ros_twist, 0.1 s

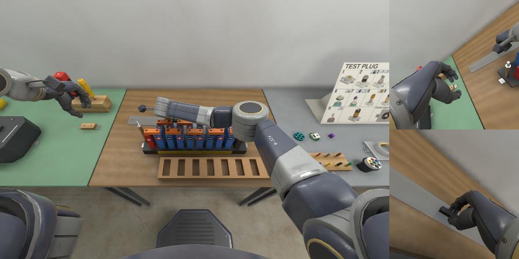R 600 123 27, 0 0 -100, 100 -5 0, 10, tips 15 33 125, 24 58 126, 6 58 125, -10 40 64, -21 39 59. L 450 382 262, 0 0 -100, -100 0 0, 29, tips 14 -25 124, 24 -69 125, 6 -69 125, -10 -40 66, -21 -39 60. Base. Head 0 54. Camera 106 2 627, 58 0 -81, 0 -100 0

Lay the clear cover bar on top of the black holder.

right_twist: {linear: {x: -0.001, y: 0.001, z: 0.009}, angular: {x: 0.00, y: 0.00, z: 0.00}}
right_gripper: {position: 0.000}
right_thumb: {thumb_x: 0.000, thumb_y: 0.000, thumb_z: 0.000}
right_index: {index_x: 0.000, index_y: 0.000, index_z: 0.000}
right_middle: {middle_x: 0.000, middle_y: 0.000, middle_z: 0.000}
right_ring: {ring_x: 0.000, ring_y: 0.000, ring_z: -0.013}
right_little: {little_x: 0.001, little_y: 0.002, little_z: -0.014}
left_twist: {linear: {x: 0.000, y: 0.000, z: 0.000}, angular: {x: 0.00, y: 0.00, z: 0.00}}
left_gripper: {position: 0.029}
left_thumb: {thumb_x: 0.000, thumb_y: 0.000, thumb_z: 0.000}
left_index: {index_x: 0.000, index_y: 0.000, index_z: 0.000}
left_middle: {middle_x: 0.000, middle_y: 0.000, middle_z: 0.000}
left_ring: {ring_x: 0.000, ring_y: 0.000, ring_z: 0.000}
left_little: {little_x: 0.000, little_y: 0.000, little_z: 0.000}
cmd_vel: {linear: {x: 0.000, y: 0.000}, angular: {z: 0.00}}
head: {pan: 0.00, tilt: 0.00}
